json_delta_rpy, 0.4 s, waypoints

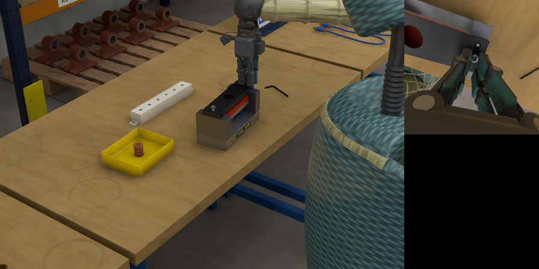R 725 -260 140, 0 0 -100, 34 -94 0, 12. Base. Camera -605 1041 1051, 66 -55 -51, -65 -76 -3

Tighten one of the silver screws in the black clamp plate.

{"arm": {"position": {"x": 0.5, "y": 10.4, "z": 1.5}, "rotation": {"roll": 0.3, "pitch": -0.2, "yaw": -46.0}, "grip": 0.07}}
